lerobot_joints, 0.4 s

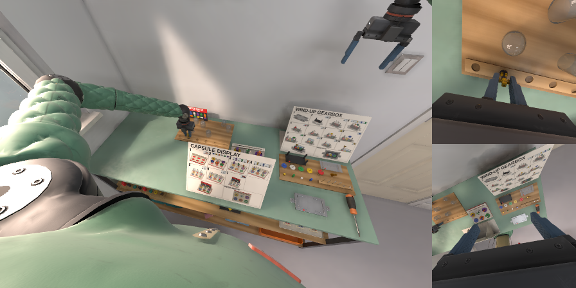R joints 105 44 -93 91 -80 97 -133, 851 -252 594, 0 0 -100, 0 -100 0, 110. L joints 74 62 -110 95 77 -56 48, 699 473 49, 0 0 -100, 15 -99 0, 22. Torso joints 867. Base. Head 22 52. Camera 136 30 839, 56 23 -79, 37 -93 0
{"right_j1.pos": 104.7, "right_j2.pos": 43.9, "right_j3.pos": -92.9, "right_j4.pos": 90.5, "right_j5.pos": -79.7, "right_j6.pos": 96.9, "right_j7.pos": -132.9, "right_grip.pos": 100, "left_j1.pos": 73.6, "left_j2.pos": 61.7, "left_j3.pos": -109.9, "left_j4.pos": 95.2, "left_j5.pos": 76.8, "left_j6.pos": -56.3, "left_j7.pos": 47.8, "left_grip.pos": 20, "t1.pos": 867.2, "forward.pos": 0.0, "left.pos": 0.0, "turn_left.pos": 0.0, "pan.pos": 22.0, "tilt.pos": 51.9}

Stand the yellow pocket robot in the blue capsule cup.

{"right_j1.pos": 104.7, "right_j2.pos": 43.9, "right_j3.pos": -92.9, "right_j4.pos": 90.5, "right_j5.pos": -79.7, "right_j6.pos": 96.9, "right_j7.pos": -133.0, "right_grip.pos": 100, "left_j1.pos": 75.2, "left_j2.pos": 62.3, "left_j3.pos": -108.6, "left_j4.pos": 99.5, "left_j5.pos": 76.0, "left_j6.pos": -59.7, "left_j7.pos": 51.1, "left_grip.pos": 11, "t1.pos": 867.2, "forward.pos": 0.0, "left.pos": 0.0, "turn_left.pos": 0.0, "pan.pos": 22.0, "tilt.pos": 51.9}
